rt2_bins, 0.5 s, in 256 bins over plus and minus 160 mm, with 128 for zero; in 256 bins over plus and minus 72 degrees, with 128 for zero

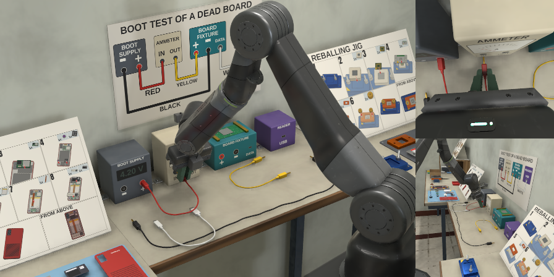R 660 80 53, 38 -5 -92, -12 -99 0, 11. Camera -571 928 968, 70 -53 -47, -61 -79 -3

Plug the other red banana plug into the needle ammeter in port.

0 136 128 129 128 128 128 255
